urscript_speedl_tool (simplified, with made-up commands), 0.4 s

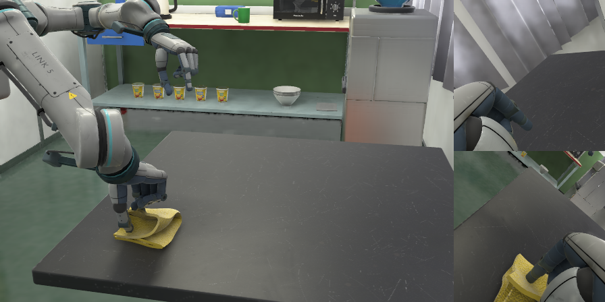R -158 410 783, 2 100 7, 29 -7 95, 16, tips 15 24 121, 16 76 123, 6 34 83, -9 31 75, -17 31 66. L -109 263 1128, 11 95 -29, -79 27 56, 26, tips 15 -17 122, 15 -79 123, 6 -37 87, -9 -32 79, -18 -32 71. Camera 436, 0 35 94, 100 0 0

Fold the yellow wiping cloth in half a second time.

right: speedl(in_tool([-0.005, -0.010, -0.001, -0.03, -0.02, 0.17]), a=5)
right: rq_move(255)
right: set_thumb([0.000, 0.002, 0.002])
right: set_index([-0.001, -0.003, -0.003])
right: set_middle([0.002, -0.004, -0.013])
right: set_ring([0.001, -0.004, -0.014])
right: set_little([-0.001, -0.002, -0.015])
left: speedl(in_tool([0.000, 0.000, 0.000, 0.00, 0.00, 0.00]), a=5)
left: rq_move(184)
left: set_thumb([0.000, 0.000, 0.000])
left: set_index([0.000, 0.000, 0.000])
left: set_middle([0.000, 0.000, 0.000])
left: set_ring([0.000, 0.000, 0.000])
left: set_little([0.000, 0.000, 0.000])
